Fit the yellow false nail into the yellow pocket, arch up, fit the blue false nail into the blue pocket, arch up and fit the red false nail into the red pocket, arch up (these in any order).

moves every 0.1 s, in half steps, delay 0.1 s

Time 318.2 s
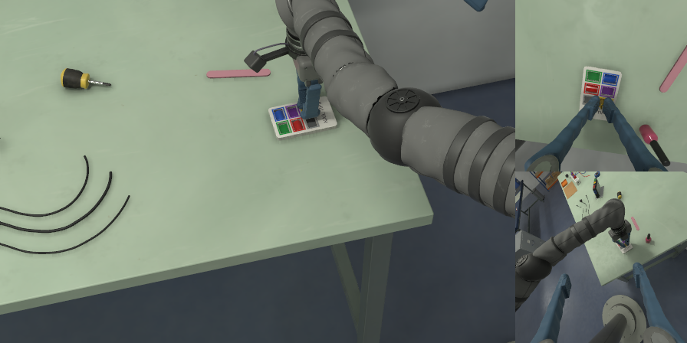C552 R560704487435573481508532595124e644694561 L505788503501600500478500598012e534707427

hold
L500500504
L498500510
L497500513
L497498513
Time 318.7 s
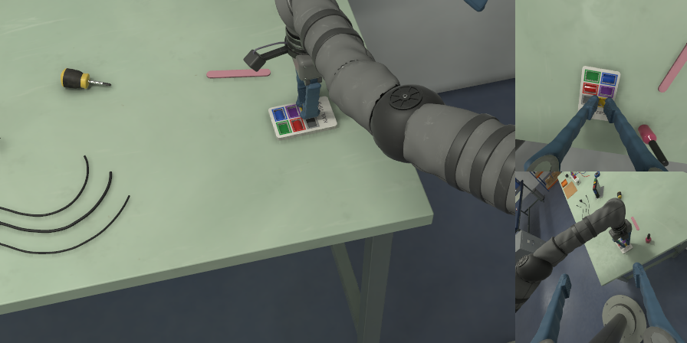C552 R560704487435573481508532595124e644694561 L505788504501600500478500598012e536707429

L498496514
L498492514501500502511
L504482512
L506470508
L513464504
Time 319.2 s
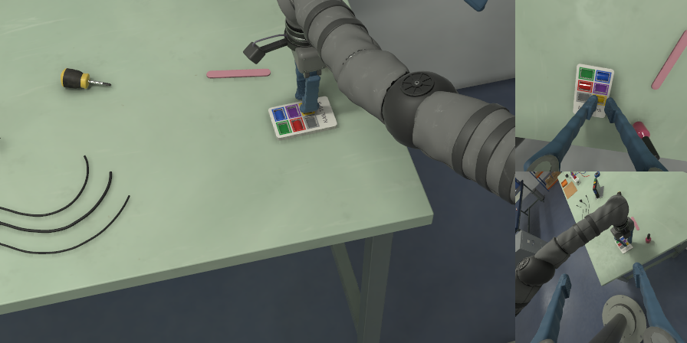C552 R560704487435573481508532595124e644694561 L505785507500600500478500597023e538706432

L519466502e480478488
L514478497
L508488498
L502498499499500498500
L500500500
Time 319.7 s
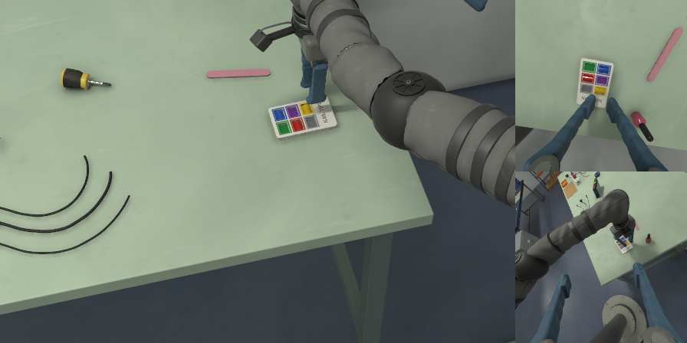C552 R560704487435573481508532594124e644694561 L507780507500600500478500598023e535703429

hold
L500496500500500500537
L498474501505500504500
L497448499512500510500
L497420486517500516500
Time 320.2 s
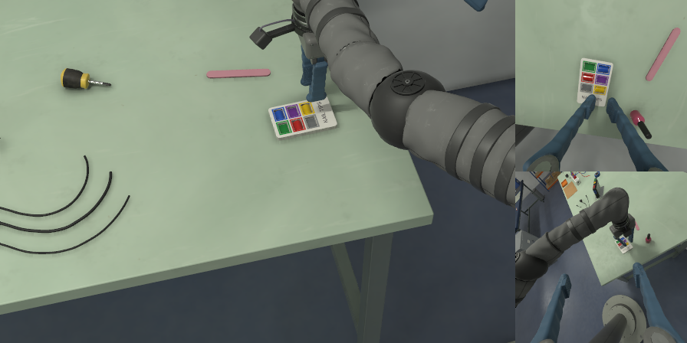C552 R560704487435573481508532594124e644694561 L507776507498600503478497597028e532701426

L497406468521500519500
L500414439524500519500
L501432414524500519500e419456357
L502452395524500519500e432468346
L503462388524502519500e448478347
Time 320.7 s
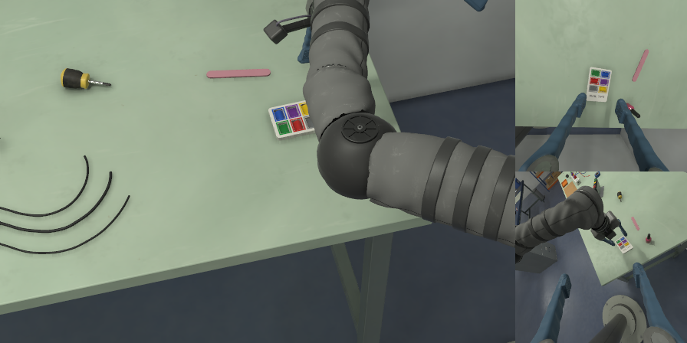C552 R560704487435573481508532594124e644694561 L507759494481596520480476595060e514691397

L504470385524502519500
L503472388523500518500
L502476404519500515500
L501482428514500511500
L501490459508500507500
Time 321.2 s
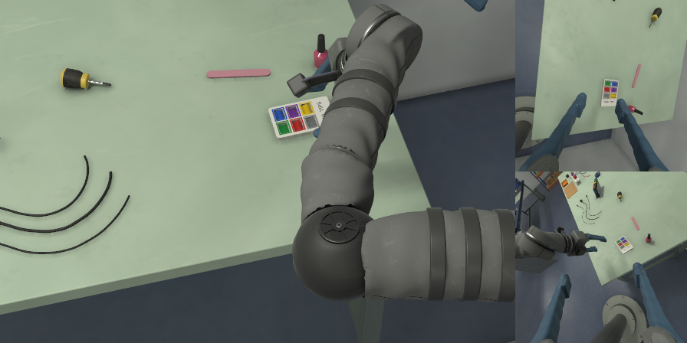C552 R560704487435573481508532594124e644694561 L508752471468587536485458589060e509690367

L500496482
hold
hold
hold
hold
